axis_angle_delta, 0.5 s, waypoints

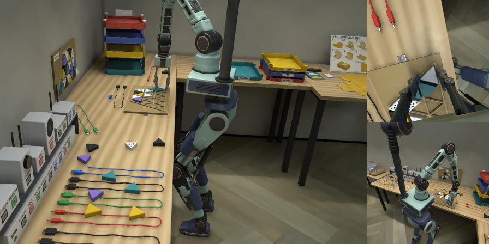R 322 -215 42, 0 0 -100, -97 -23 0, 52. Base. Camera -204 1808 788, 16 -89 -43, -97 -21 7

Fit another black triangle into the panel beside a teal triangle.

position: 0.5 -2.0 2.7; rotation: 0.02 -0.04 1.00 0.9; gripper: 6.4
base: 0.0 0.0 0.0
